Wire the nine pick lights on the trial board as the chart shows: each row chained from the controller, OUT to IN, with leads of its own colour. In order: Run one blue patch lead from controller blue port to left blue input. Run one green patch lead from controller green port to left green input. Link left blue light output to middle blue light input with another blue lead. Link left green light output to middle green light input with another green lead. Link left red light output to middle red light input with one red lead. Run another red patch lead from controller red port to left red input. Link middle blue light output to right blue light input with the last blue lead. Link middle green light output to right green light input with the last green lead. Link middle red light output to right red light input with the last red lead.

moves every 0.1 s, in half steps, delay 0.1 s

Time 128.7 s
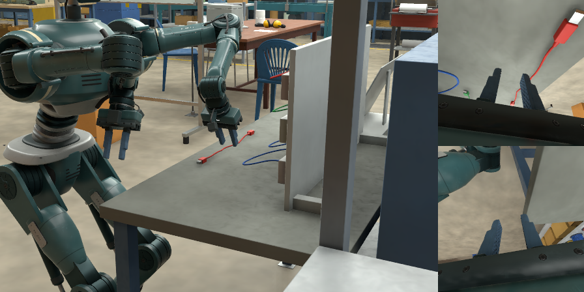C517 R429621614489588454597500476034e446545570 L508627670523588542412500548034e507544713

B500505500
B500508500
B500510500
B500512500
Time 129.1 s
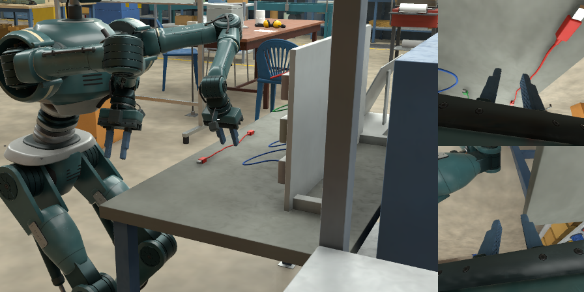C517 R431621616489588454597500476034e447545572 L509627672523588542412500547034e508544716

B500514500
B500516500
B500518500
B499520500
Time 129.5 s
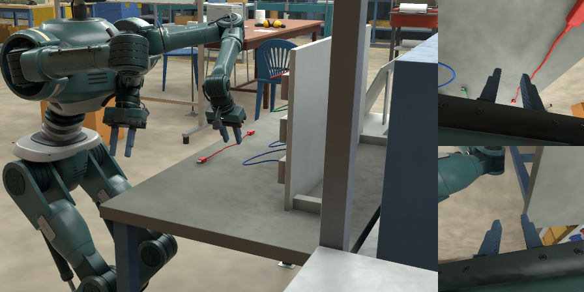C517 R433621620489588454597500476034e449545576 L511627676523588542412500547034e510544720

B499523501
B500525501
B500527500
B500528500
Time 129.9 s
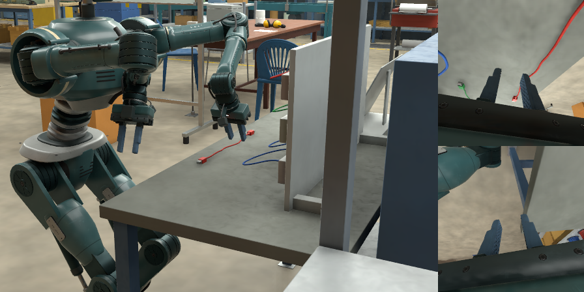C517 R438621630489588454597500476034e455545587 L516627686523588542412500547034e516544731

B499530500
B500532500
B500534500
B500535500
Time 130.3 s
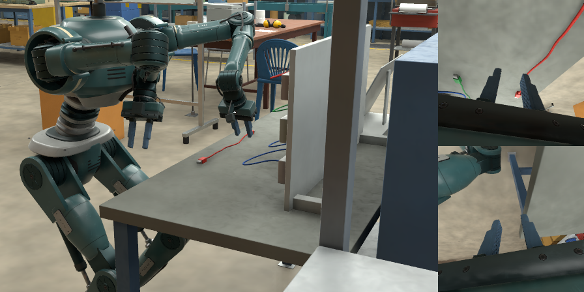C517 R444621642489588454597500476034e461545599 L522627698523588542412500547034e522544743

B499536500
B499537501
B499538501
B500539500
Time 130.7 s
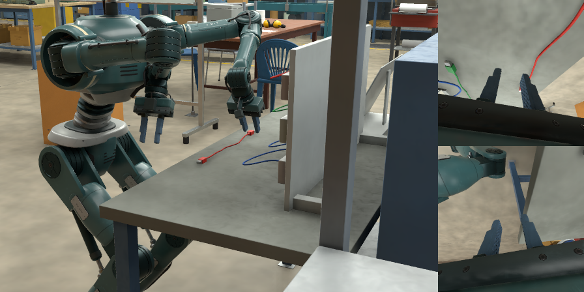C517 R451621655489588454597500476034e468545613 L529627712523588542412500547034e529544757

B500540500
B500541500
B499541501
B499541500
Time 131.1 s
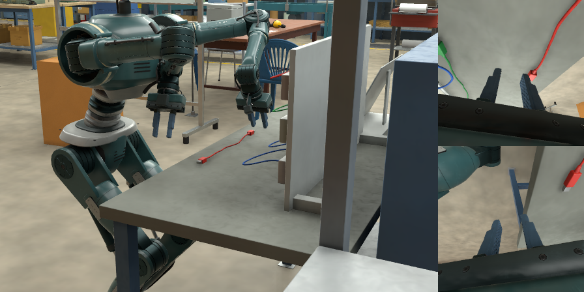C517 R459621670489588454597500476034e476545629 L537627727523588542412500547034e537544772

B499541500
B500542500
B500542501
B500542501
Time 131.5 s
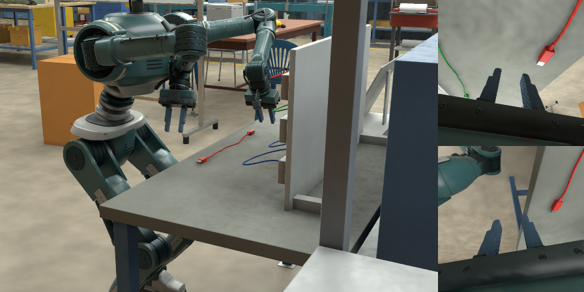C517 R466621684489588454597500476034e482545640 L544627740523588542412500547034e543544784

B499541500
B499540500
B500540500
B500539500
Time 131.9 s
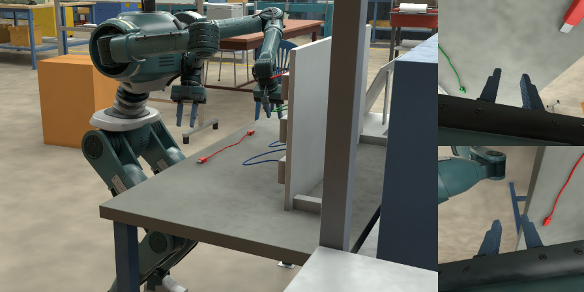C517 R474621700489588454597500476034e490545656 L552627756522588542412500547034e550544799

B500538500
B499537501
B499537501
B499535500
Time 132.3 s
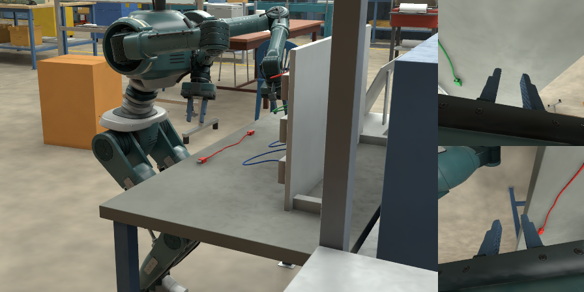C517 R482621716489588454597500476034e500545674 L560627772522588542412500547034e559544817

B500533500
B500532500
B500531500
B500529500
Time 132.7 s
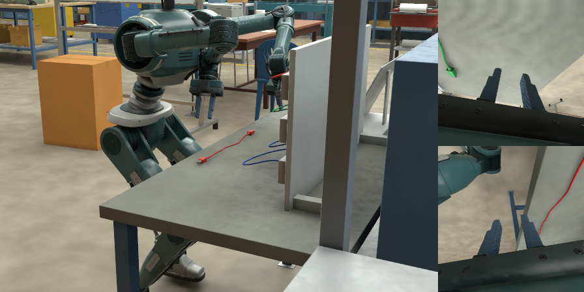C517 R488621728489588454597500476034e506545686 L566627785522588542412500547034e566544830

B500527501
B499525501
B499523500
B500520500
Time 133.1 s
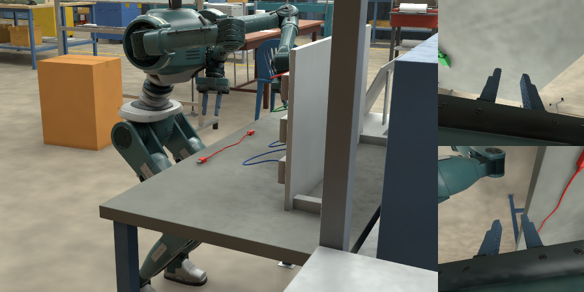C517 R493621737489588454597500477034e510545694 L571627794522588542411500547034e569544837

B500518500
B500516500
B500514500
B500512500
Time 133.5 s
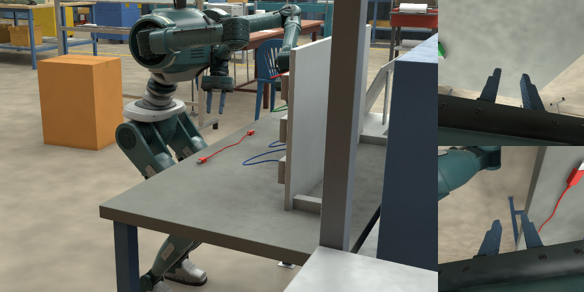C517 R497621744489588454597500476034e513545701 L574627801522588542412500547034e573544844

B500510500
B500508500
B500505500
hold
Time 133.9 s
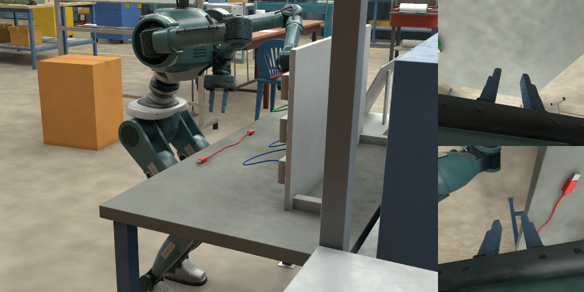C517 R499621748489588454597500477034e515545705 L576627805522588542412500547034e575544848

hold
R533500485 L533500485
R567500469 L565500471
R584500460 L580500463
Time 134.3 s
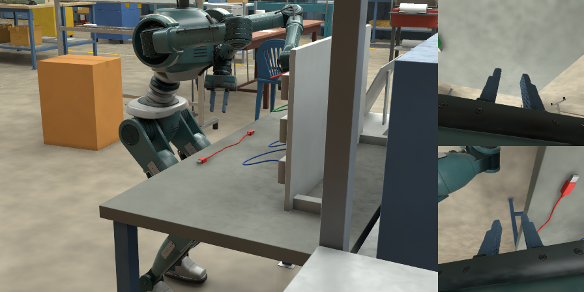C517 R501621748489588454597500477034e515545704 L579627804522588542412500547034e575544848

R582500462 L580498463
R580500463 L580498463
R580500463500498498500 L580498463
R582498462 L580498463
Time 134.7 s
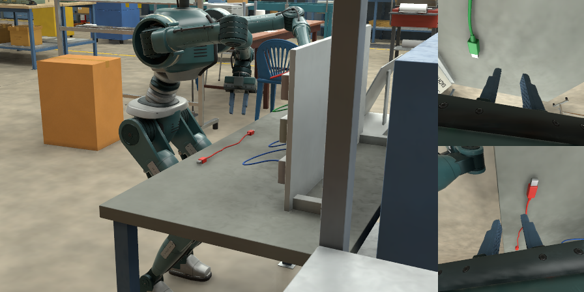C517 R521621739489588454597500476034e510544696 L598627796522588542411500546034e576547839

R577498465 L575500467
R549500478 L549500478
hold
hold
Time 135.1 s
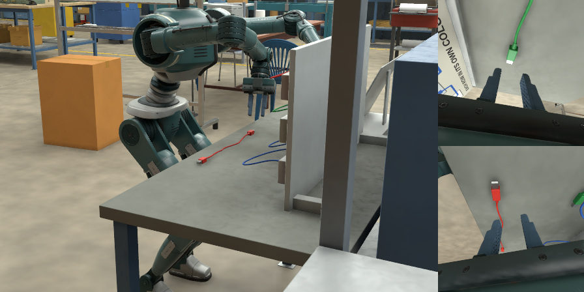C517 R533620733489588454597500477034e510544695 L611627790522588542411500546034e576549833

hold
L500500500500498500500
hold
L498512496500500500500
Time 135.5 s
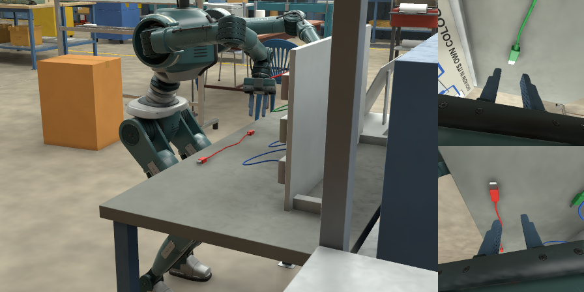C517 R533620733490588454597499477034e510544695 L611626790522588542411500546034e576549833

L496534490
L496548490
L498546494
L500534498
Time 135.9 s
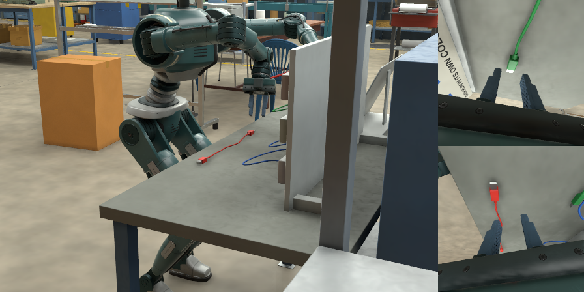C517 R533620733490588454597499477034e510544695 L610632789522588542411500546034e576553831

L500522498
L500514500
L500506500
hold
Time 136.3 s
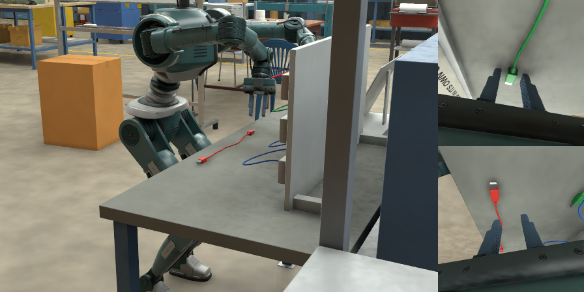C517 R533620733490588454597499477034e510544695 L610638788522588542411500546034e576556829

hold
L500498500500500500466
hold
L500500500
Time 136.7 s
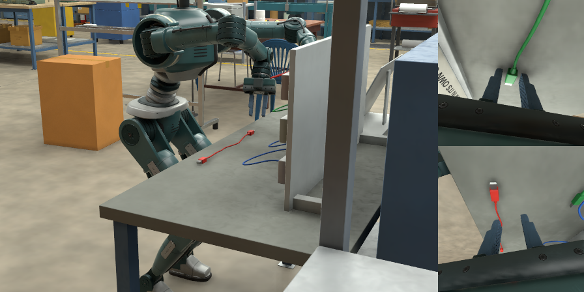C517 R533620733490588454597499477034e510544695 L610638788522588542411500546025e576556829

hold
hold
hold
L498490504
L495468514500496500500e501472516
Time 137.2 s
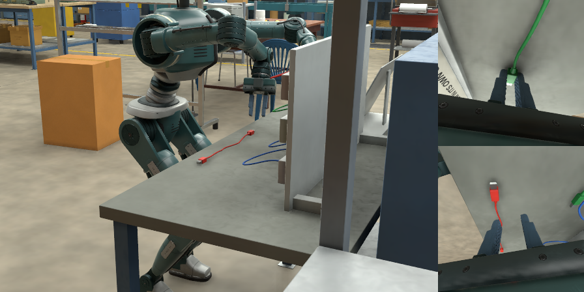C517 R533620733490588454597499477034e510544695 L610638788522588542411500546015e576555830

R524502501 L491462532500494500500
R566506503 L484476555500494500500
R600510506 L481494571500492500500
R610512505 L481498575500492500500
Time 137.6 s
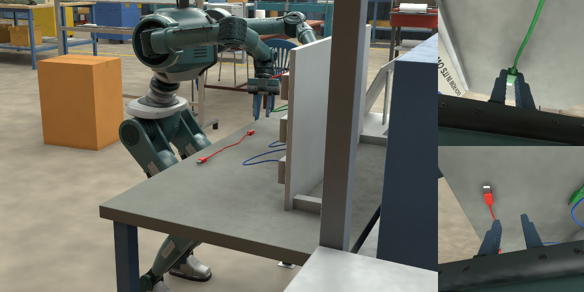C517 R542621734489588454597500477034e513546700 L607632797521588543410501543015e577550840

R610512505 L479498575500492500500
R610514505 L477498573500492500500
R608512505 L479500573502494502500
R604512506 L479500569502494502500
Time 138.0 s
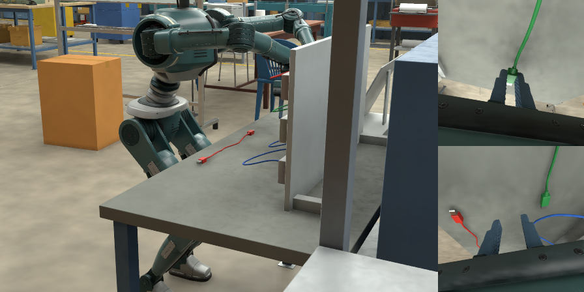C517 R563623735489588454597500477034e518551710 L603631810519588543408501538015e575548851

R586510504 L482500557500494500500
R548506502 L491500530
L496500510
hold
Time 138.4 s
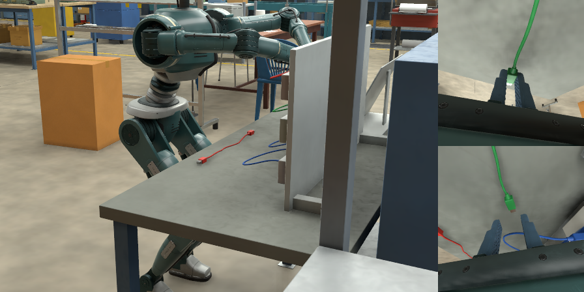C517 R579625736489588454597500477034e523557725 L600632822517588544406501535015e573548862

hold
R502524500500494500500
R502546498500488500500
R500552498500490500500
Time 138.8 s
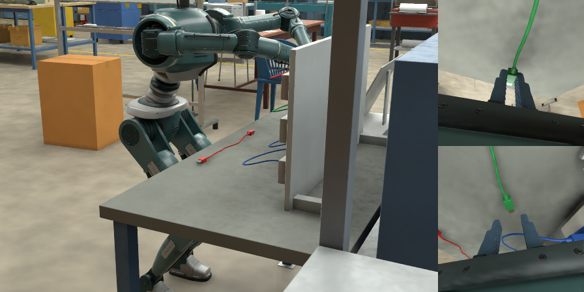C517 R580627736490588454598499478034e523558725 L600631822517588544406501535015e573548862

R500542498500494500500
R500528500
R500518500
hold
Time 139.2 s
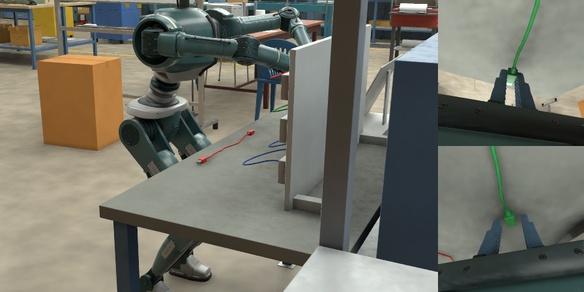C517 R580636735492588453599500484034e523563725 L600631822517588544406501535015e573548862

R500502500
hold
hold
R500500500500500500466
hold
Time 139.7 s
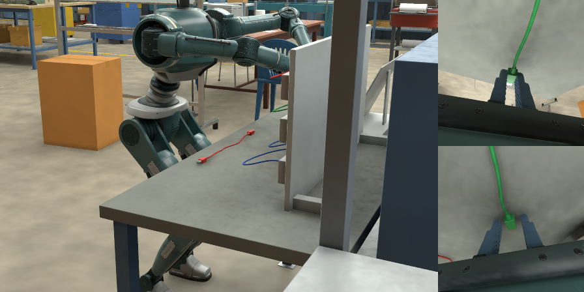C517 R580637735492588453599500484030e523563725 L600631822517588544406501535015e573548862

hold
hold
hold
hold
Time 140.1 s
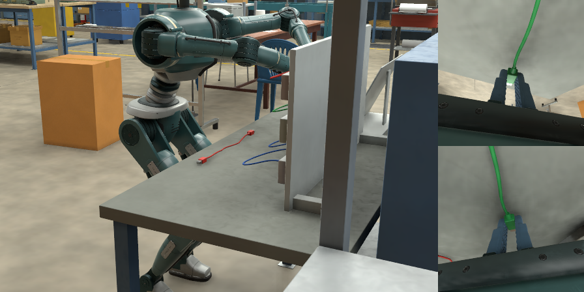C517 R580637735492588453599500484015e523563725 L600631822517588544406501535015e573548862

R498484500500494500500 L498496498500502500500
R496454498500480500500 L496490494500506500500
R486434493500472500500 L487476483500514500500
R465434483500468500500 L475460467502526500500
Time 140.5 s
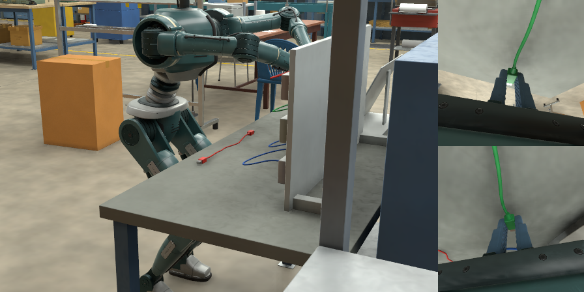C517 R578629735498588453600499496015e522556719 L598629820519588543408501540015e573547862

R449442478500468500500 L464450456502536500500
R445446476500470500500 L462448452500538500500
R447448478500470502500e461440438 L462450452500538502500
R447448478500470502500 L462450454500536502500
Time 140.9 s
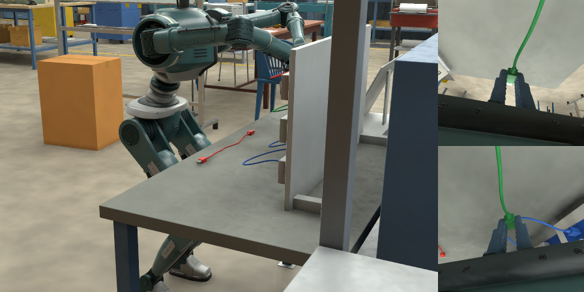C517 R568617730510588453598499519015e515543704 L591619811530588537422500563015e572541860

R445448478500470502500 L462448452500536500500
R445448480500470500500 L462450450500538500500
R447448482500468500500 L462450448502538500500
R447448482500470502500 L462450448502538500500
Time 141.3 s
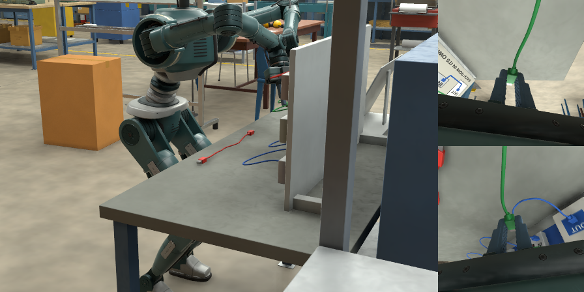C517 R556606726520588457591499541015e504533692 L583608800539588528442500581015e572535855

R449450482498470502500 L462452446500538500500
R453454480498470500500 L463456442500536502500
R457462478500472500500 L465462435500536502500
R461468474500474500500 L469468427500538500500
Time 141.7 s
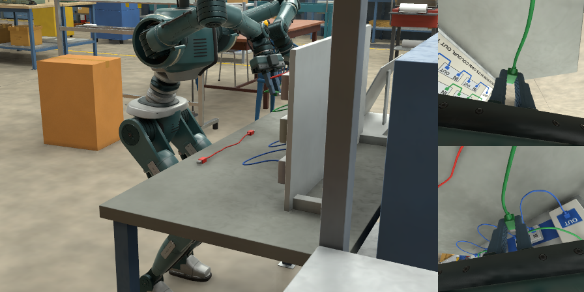C517 R547598722528588461582500557015e495528685 L576599789544588518463499593015e571530850

R467474471500476500500 L471474423500538500500
R473480467500478500500 L475482419500538500500
R478488465500478502500 L476488415500538500500
R484494463498480502500 L478494411500538500500e493494440
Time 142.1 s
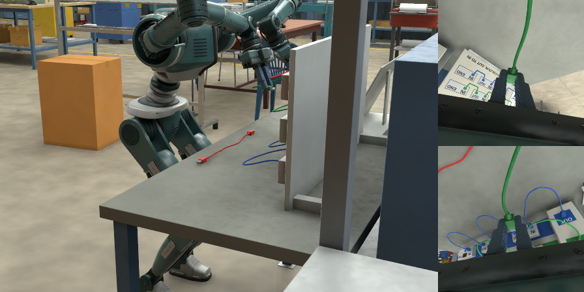C517 R540593716534588467571499571015e481527676 L570594773547588506490499599015e571527839

R486498461498480500500 L480498407500538500500e491496438
R488500460500480500500 L480500407498538500500e491502440
R488500460500482500500 L478502407498538500500
R490498462500482500500 L478502407500538500500
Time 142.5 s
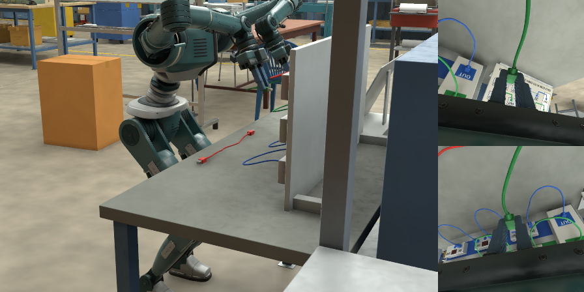C517 R537592708538588472559500581015e469530669 L566594753547588493518499598015e569527826

R490498462500480500500 L478500405500538500500
R490500460500480500500e441516485 L476500403500538500500
R493500470500486500500 L481500425498530500500
R497500486 L490500464
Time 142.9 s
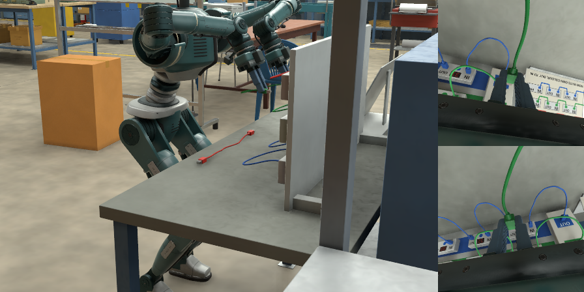C517 R535592700541588478547500588015e457534665 L561594733543588481543499590015e567529813

R500500496498498500500
R500500500 L502500500500500500500
L500500500
hold
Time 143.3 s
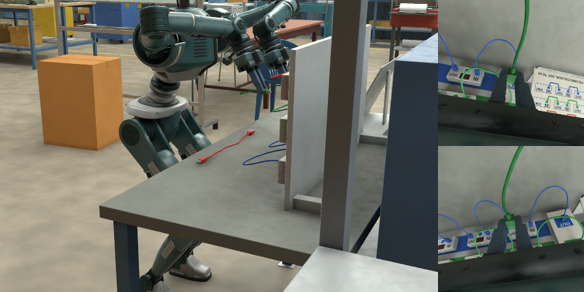C517 R535592699542588478546501589015e455535664 L561594731542588479547499589015e566530811

hold
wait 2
B500497500
B500493500
B500489500
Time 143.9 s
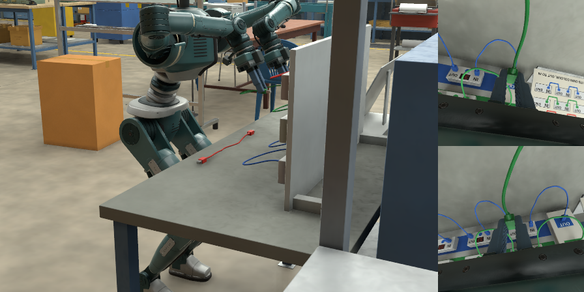C517 R535592699542588478546501589015e454535663 L561594730542588479546499589015e565530810

B500486500
B500483500
B500480501
B500476501
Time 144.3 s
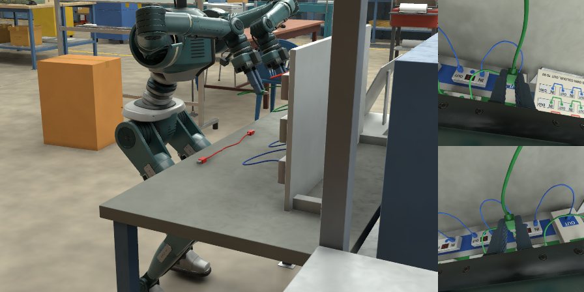C517 R532592693542588478546501589015e451535657 L558594725542588479546499589015e562530804

B500473501
B500471500
B501469500
B501466500
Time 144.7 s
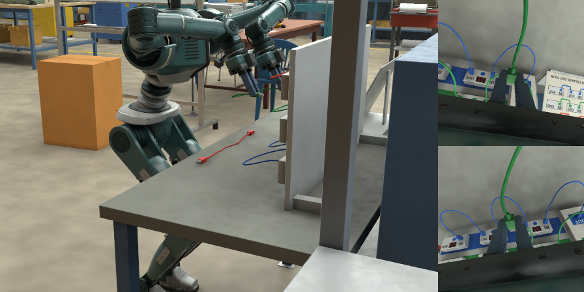C517 R527592683542588478546501589015e446535646 L552594715542588479546499589015e557530793

B500464501
B500463501
B500462501
B500461501
